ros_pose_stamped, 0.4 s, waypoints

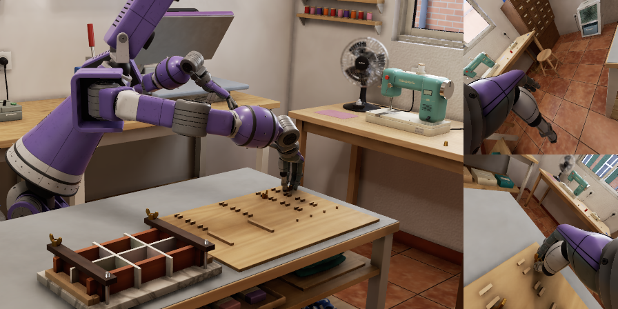R 620 -206 24, 0 0 -100, 49 87 0, 7, tips 15 34 124, 21 56 126, 4 56 125, -12 50 122. L 455 302 121, 0 0 -100, -100 0 0, 96, tips 15 12 123, 21 -106 124, 4 -106 125, -13 -107 122. Base. Camera 218 -2100 654, 12 96 -27, 99 -11 4
right_pose: {position: {x: 0.6198, y: -0.2064, z: 0.0240}, orientation: {x: -0.251, y: -0.968, z: 0.000, w: 0.001}}
right_gripper: {position: 0.0073}
right_thumb: {thumb_x: 0.0152, thumb_y: 0.0337, thumb_z: 0.1241}
right_index: {index_x: 0.0211, index_y: 0.0564, index_z: 0.1259}
right_middle: {middle_x: 0.0036, middle_y: 0.0555, middle_z: 0.1252}
right_ring: {ring_x: -0.0123, ring_y: 0.0500, ring_z: 0.1220}
left_pose: {position: {x: 0.4549, y: 0.3018, z: 0.1215}, orientation: {x: 0.708, y: -0.707, z: -0.001, w: 0.000}}
left_gripper: {position: 0.0960}
left_thumb: {thumb_x: 0.0150, thumb_y: 0.0120, thumb_z: 0.1231}
left_index: {index_x: 0.0211, index_y: -0.1056, index_z: 0.1242}
left_middle: {middle_x: 0.0040, middle_y: -0.1062, middle_z: 0.1253}
left_ring: {ring_x: -0.0126, ring_y: -0.1069, ring_z: 0.1215}
base: {forward: 0.0000, left: 0.0000, turn_left: 0.000}

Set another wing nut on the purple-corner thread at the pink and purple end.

right_pose: {position: {x: 0.6195, y: -0.2069, z: 0.0668}, orientation: {x: -0.251, y: -0.968, z: 0.002, w: 0.001}}
right_gripper: {position: 0.0000}
right_thumb: {thumb_x: 0.0160, thumb_y: 0.0449, thumb_z: 0.1210}
right_index: {index_x: 0.0204, index_y: 0.0483, index_z: 0.1232}
right_middle: {middle_x: 0.0039, middle_y: 0.0528, middle_z: 0.1239}
right_ring: {ring_x: -0.0124, ring_y: 0.0504, ring_z: 0.1220}
left_pose: {position: {x: 0.4553, y: 0.3017, z: 0.1212}, orientation: {x: 0.708, y: -0.707, z: -0.001, w: 0.000}}
base: {forward: -0.0001, left: -0.0001, turn_left: 0.000}
